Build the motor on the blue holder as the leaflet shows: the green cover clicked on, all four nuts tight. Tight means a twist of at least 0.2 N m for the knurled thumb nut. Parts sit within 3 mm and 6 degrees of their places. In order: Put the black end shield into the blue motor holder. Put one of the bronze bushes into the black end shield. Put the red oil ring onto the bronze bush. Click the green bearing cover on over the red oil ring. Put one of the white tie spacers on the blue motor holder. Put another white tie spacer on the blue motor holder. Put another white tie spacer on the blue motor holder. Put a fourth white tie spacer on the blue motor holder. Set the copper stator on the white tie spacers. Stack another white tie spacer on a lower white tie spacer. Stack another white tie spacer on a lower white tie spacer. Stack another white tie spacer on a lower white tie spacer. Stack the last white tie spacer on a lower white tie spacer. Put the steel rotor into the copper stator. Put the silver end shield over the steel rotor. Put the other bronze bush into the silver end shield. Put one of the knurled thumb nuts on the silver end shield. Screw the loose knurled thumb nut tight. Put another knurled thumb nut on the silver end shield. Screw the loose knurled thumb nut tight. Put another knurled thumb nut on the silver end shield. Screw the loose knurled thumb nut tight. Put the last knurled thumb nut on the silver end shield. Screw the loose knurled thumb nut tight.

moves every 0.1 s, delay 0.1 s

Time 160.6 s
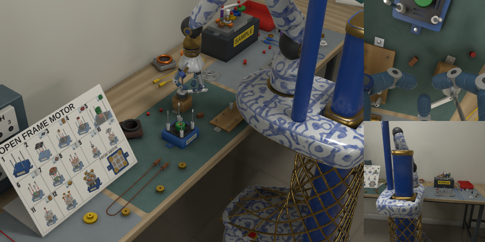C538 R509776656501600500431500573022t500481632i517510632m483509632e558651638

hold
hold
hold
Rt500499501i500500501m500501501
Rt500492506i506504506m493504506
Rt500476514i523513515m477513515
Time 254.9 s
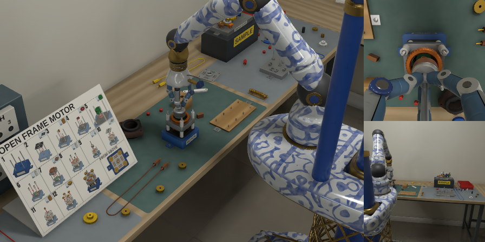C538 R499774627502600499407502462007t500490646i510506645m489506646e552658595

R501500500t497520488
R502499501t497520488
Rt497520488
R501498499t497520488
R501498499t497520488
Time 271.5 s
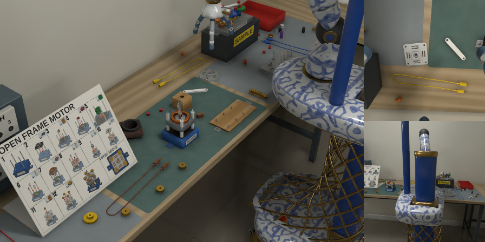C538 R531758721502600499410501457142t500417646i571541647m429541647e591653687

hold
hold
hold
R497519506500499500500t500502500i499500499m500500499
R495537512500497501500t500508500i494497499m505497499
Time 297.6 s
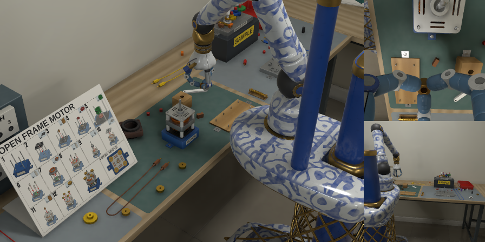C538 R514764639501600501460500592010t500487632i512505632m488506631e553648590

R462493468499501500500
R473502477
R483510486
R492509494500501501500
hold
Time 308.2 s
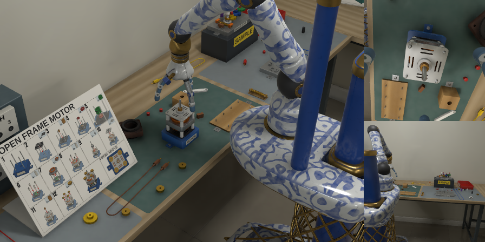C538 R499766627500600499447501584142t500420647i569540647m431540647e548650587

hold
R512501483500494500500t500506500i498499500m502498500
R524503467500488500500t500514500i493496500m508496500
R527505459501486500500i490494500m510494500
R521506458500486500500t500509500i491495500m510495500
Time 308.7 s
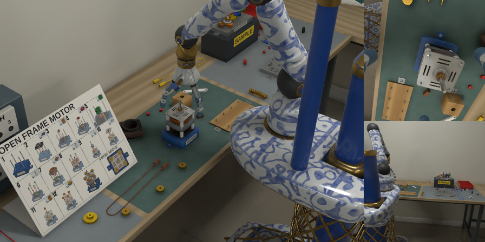C538 R507767615500600500435500576128t500430647i564537647m436537647e557646586

R510509457500486500500t500505500i491495500m509495500
R499513456500486500500t500504500i491495500m509495500
R490520458500486499500t500504500i491495500m509494500e483509480
R485526463500486500500t500505500i491495500m509494500e473514478
R483532471499486500500t500507500i491495500m509494500
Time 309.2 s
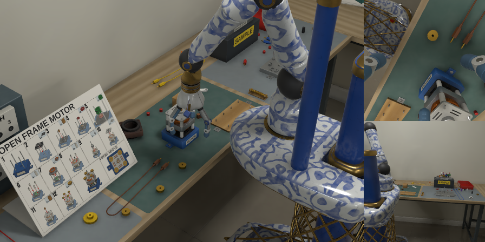C538 R506776592500600501417499556102t500438647i550529647m450529647e554648577

R485537480499486500500t500508500i491495500m510495500
R490539489499488501500t500508500i490494500m510495500
R495535495499492501500t500508500i490494500m510494500
R498520499499496501500t500508500i490494500m510494500
R499507501t500508500i489494500m511494500
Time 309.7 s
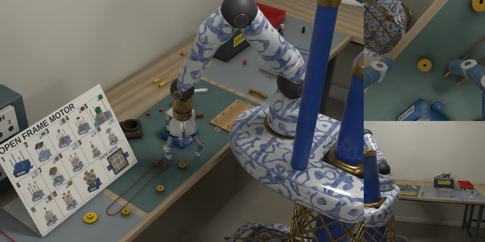C538 R501794586500600500408500539072t500450647i536521647m465520647e537658574

R500500501t500511500i489494500m511494500
Rt500512500i490494500m506496500
R500500500500500500500t500512500i494497500m505497500
Rt500513500i496498500m504498500
Rt500503499i495497498m506497498
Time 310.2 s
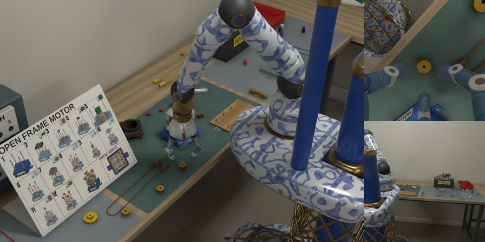C538 R501794586500600500408500539042t500468647i524514647m475514647e537659575

Rt500506498i490494496m511494496
Rt500501500i500500499m501499500
Rt500506499i497498499m504498499
R500506500t500499501i505503502m495503502
R500521500t500501500
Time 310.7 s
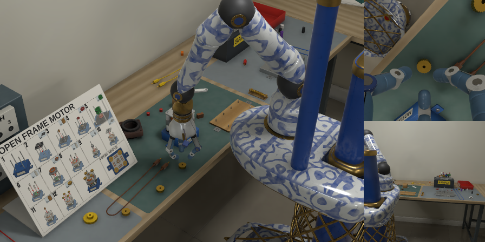C538 R501795586500600500408500539030t500474646i519511645m481511645e536659575

R500529500t500500501
R499526501
R500517500
R501507500
hold
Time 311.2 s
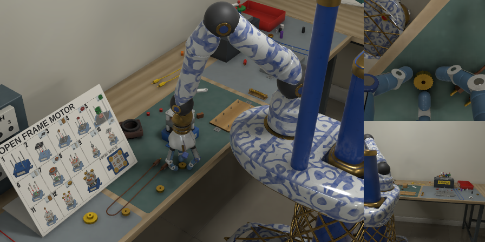C538 R501807586500600500408500539036t500474647i522513647m478513647e527666578

hold
hold
Rt500506500i496497500m504497500
hold
Rt500506500i496497500m505497500
Rt500506500i495498500m505497500
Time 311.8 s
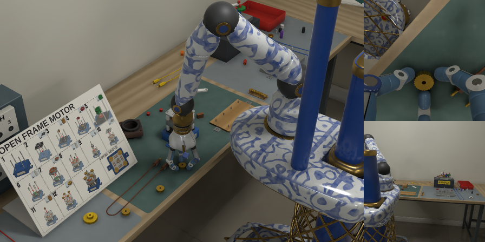C538 R501807586500600500408500539028t500479647i519511647m481511647e528666578

Rt500505500i495498500m505498500
Rt500506500i495498500m505497500
Rt500503498i497498498m503498498
Rt500507496i491494495m510495495
Rt500512493i485491491m515491491
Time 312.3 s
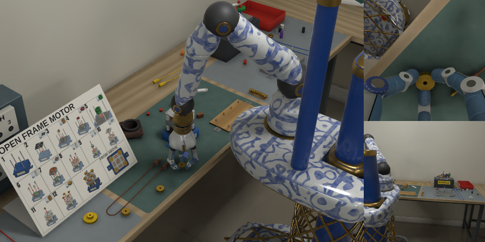C538 R501806586500600500408500539020t500483647i516510647m484509647e528666578

Rt500513493i483490490m517491490
R500494500m516491491
R500481500t500512495
R500467501500497500500
R501456504500492500500
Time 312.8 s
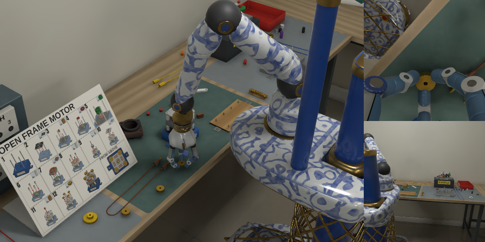C538 R501801586500600500408500539018t500484646i516509646m485508646e534661576

R500450509500488500500
R500450516501486500500
R499452523501486499500
R498455530500486499500
R497460537500487499500
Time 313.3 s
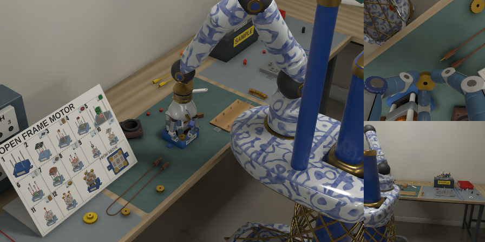C538 R501775594499600500401499516018t500484646i516509646m485508646e553648583

R497465543501486499500e517492514
R497471546501486500500e509496512
R497477550501486500500
R497484553501486500500
R496492553501487500500
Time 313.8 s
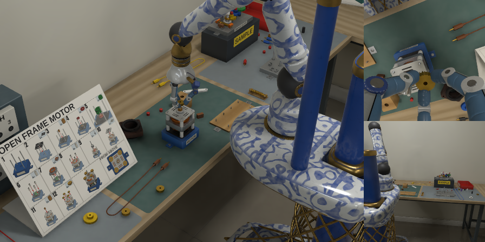C538 R499758619499600500401499490018t500484646i516509646m485508646e557646591

R496504547501488499500
R497523535501490500500
R498535520501494500500
R500535509501497500500
R500526502
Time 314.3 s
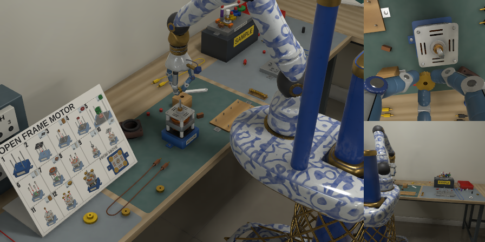C538 R498768638501600500404501472018t500484646i516509646m485508646e545652599

R500512499
hold
Rt500512494m515493492
hold
R501500500
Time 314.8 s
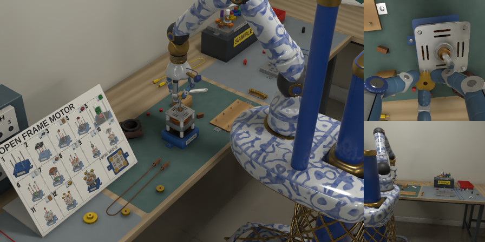C538 R498773638500600500404500472018t500484646i516509646m485508646e543653599

R501502500
R501504501
R501505501
R501505500
R501505499
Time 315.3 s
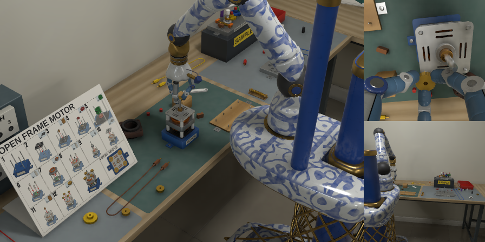C538 R498775638500600500404500472018t500484646i516509646m485509646e542654600

R500505500
R500505500
R500504500
hold
hold
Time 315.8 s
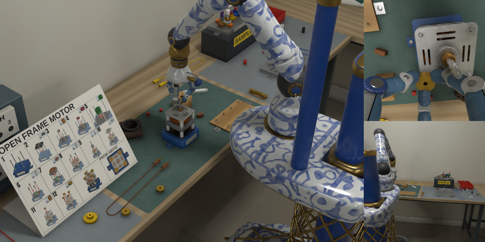C538 R498777638500600501404500472018t500484646i516509646m485509646e541655600

R500501500499519500500
R500501500499538500500e493504489
R500501499500545500500
R499502499500545500500
R499502499500545500500
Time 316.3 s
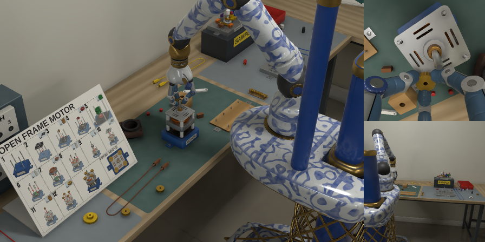C538 R499777638500600500403500525018t500484646i516509646m486509646e539656597

R499501499500546500500
R499502499500545500500
R499502499499542500500e491507486
R499502499499527500500
hold
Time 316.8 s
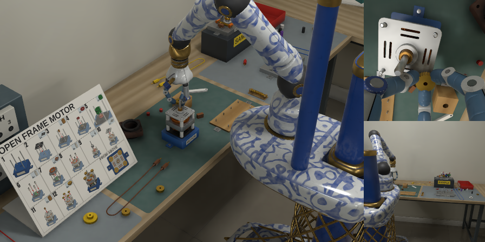C538 R499777638500600500452500588018t500484646i516509646m485509646e535659589

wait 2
R499501499t500506497i491495496m508496496
Rt500499500i499500500m501500500
R499500499i501500500m499500500
Rt500499500i501501500m499501500
R499500500t500498500i502501500m499501500
R499498500t500497500i502501500m498501500
R499491500
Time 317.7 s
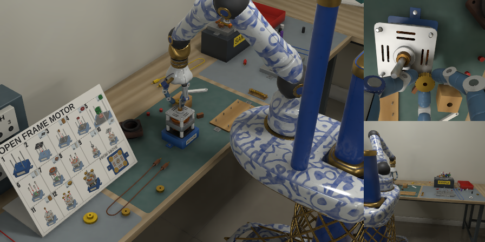C538 R498777638500600500453500588024t500481646i518510646m483510646e535659589

R499486500m499501499
R500490500t500499500
R500496501t500499500
Rt500499500m499500501
Rt500499500
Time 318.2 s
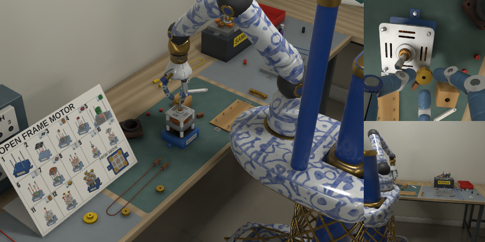C538 R498773638500600500453500588027t500479646i519511646m481511646e537657589

R501500500500497500500t500503500i498499500m501499501
R500499501496478500500t500505500i496498500m504498500
R500497502492458501500i496498500m505497500
R500498503490450503500t500504500i496498500m505497500
R500499502490449504500t500502499i497498498m503498498
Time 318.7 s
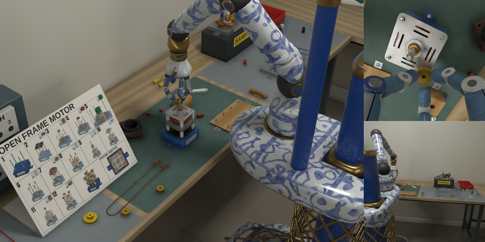C538 R498772638501599490415506553018t500483646i515509647m485509647e538656597

R500499502494448506500t500512495i486492492m514492492e502500519
R500500501498449508500t500502499i497498499m503498499
R501500500499449508500t500508496i490494495m511494494
R501500500499449508500t500495503i505503504m495503504
R500500500499449508500t500501500i499499500m501499500
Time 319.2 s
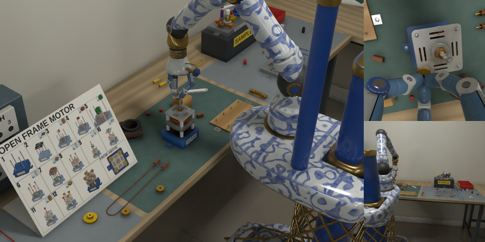C538 R498772638502599485409495458001t500490644i507504643m493504643e541655606

R500499500499450508500t500502500i497499499m503498499
R500499501499449508500t500497501i504503502m496502502e506499508
R500500501499449508500t500495502i505503503
R500503500499449508500
R500506500499457507500
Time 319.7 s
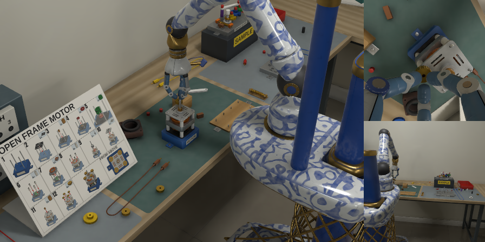C538 R498772638502599484476485404010t500486646i511506646m489506646e544655610

R500507500500494501500
R500507500501535495500
R500505499501554492500e490503488
R500503500501558491500e489503486
R500503499501559490500m499500501
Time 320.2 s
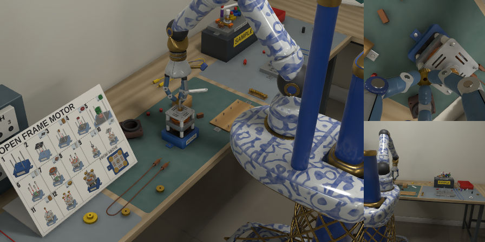C538 R498775638501599485437489423013t500485646i513506647m489508646e542656609

R501502499501558490500i499501500
R501502499500557491500m497500501
R500502499500558491500i499501500m497499502e489505486
R500502499500558490500t500501501m497499502
R500502499501557490500m497499502
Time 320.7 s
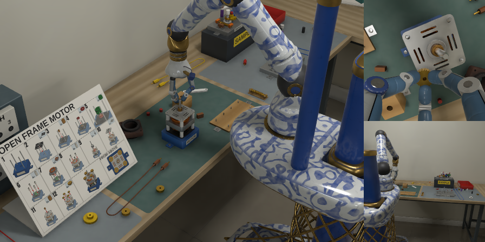C538 R498775638502599484402505520013t500485647i513507646m488508647e537658602

R500502499501558490500t500502500
R500503499501558491500e488508484
R500503499500557491500
R500503499500558490500i500503501
R500503499500558490500m499498500e487511484
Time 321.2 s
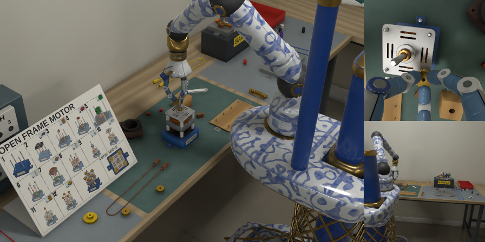C538 R498775638502599484474516595012t500486647i512505646m486508648e532661594

R500502498501558490500t500499500i501504502
R500499498501558490500m500498499
R501496499500550492500i501505502m501497499
R501495500500510498500e499501495
R500494500500467505500i501500500m502500500e507493505
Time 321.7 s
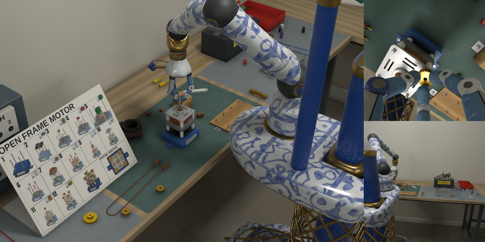C538 R498773638502599485550512586014t500485647i512510647m486506647e528665588

R500496500499447509500i500498500e512489512
R501498500499444509500m501501500e512489515
R500499500499443509500i500498499
R500499500499443509500
R500500501499444510500e509493513
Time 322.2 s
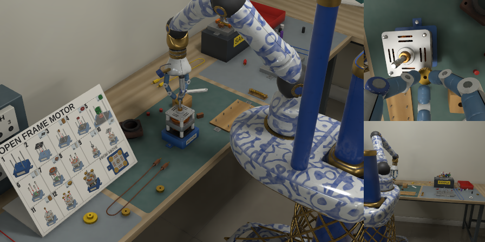C538 R498772638502599485448514584013t500485647i513507647m487507647e534659596

R500500501499443510500
R500500500500442509500
R500499500500443509500
R501499500499443509500
R501500500499444509500
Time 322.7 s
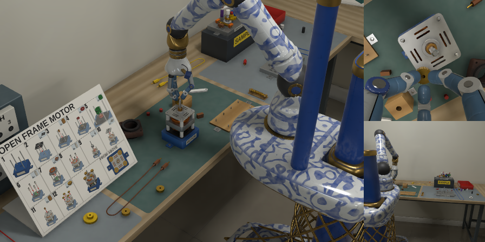C538 R498772638502599485400501492013t500485647i513507646m487507647e540656603

R500500500499444509500e507498510
R500499500499443509500
R500499500499443509500
R501500501499444509500
R500503501499443509500
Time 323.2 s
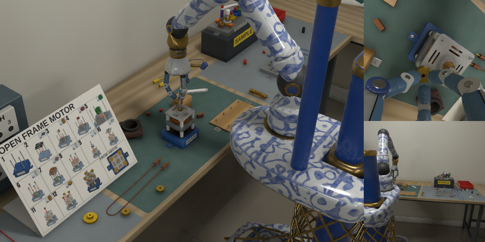C538 R498772638502599484451487414013t500485647i513507646m487507647e543655608

R500506500500451508500
R500508500500491502500e496503501
R500507499500534495500e489504492
R500504499501554491500
R500503500501558490500
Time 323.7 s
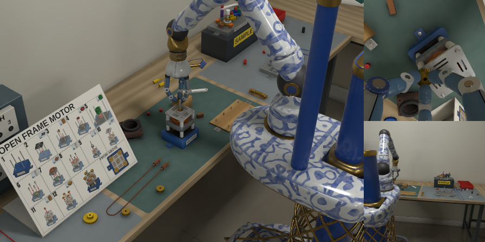C538 R498775638502599485457487411013t500485647i514507647m489508646e542656610

R500503499501559490500i499500500
R500503499501558491500m497499501
R501503499500558491500e489505485
R501503499500559490500m496499501
R500503498500558490500t500502499i499500500m495498502
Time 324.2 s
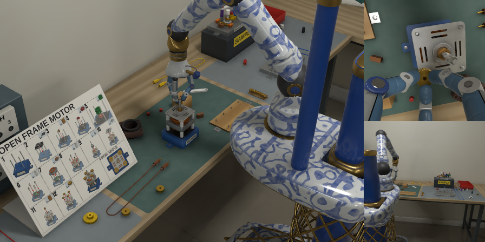C538 R498775638502599485400501498013t500484647i513507647m489508646e537658602

R500502499500558490500
R500502499500558490500
R500503499501558490500m496498502e488508484
R501502498501558491500m496498502
R500502498501559491500e488510483
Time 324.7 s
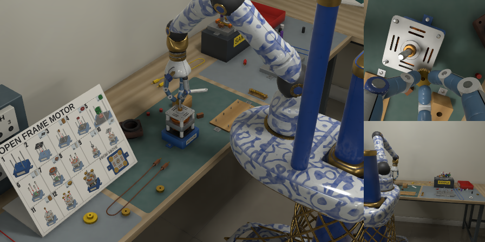C538 R498775639502599485453514587012t500486646i512507647m488507646e532661595

R500503498500558491500m496498501
R500502498500558490500i501500500
R500498498500558490500t500499500e489511484
R500495498500554491500m498498501
R500496499500534495500m501499500
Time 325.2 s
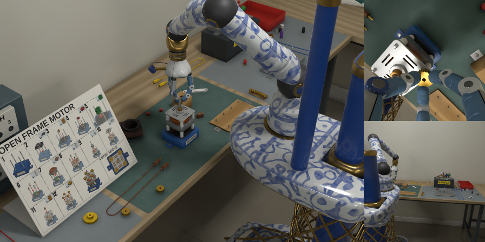C538 R498774638502599485556512582015t500486646i513508647m484506648e527666587

Rm503501500
R500500500500502500500m503501499
Ri499500500
R500499500500496501500
R500497501500476504500e504495504
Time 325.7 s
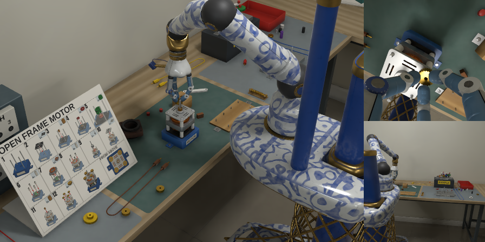C538 R498774638502599484564511576014t500485646i513508647m487507647e527666586

R501496501500454507500
R501497501500445509500
R501499501499444509500
R500499501499443509500e510492514
R500499500499442509500
